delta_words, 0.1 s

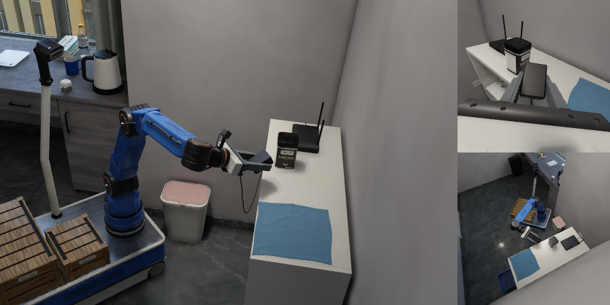R 175 982 1295, 83 38 41, 44 1 -90, 49. Camera 2121, 3 59 81, 100 -6 0

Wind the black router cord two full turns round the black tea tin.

R left 15 up 17 away 35 tipnear 1 cw 10 tipleft 3 close 10
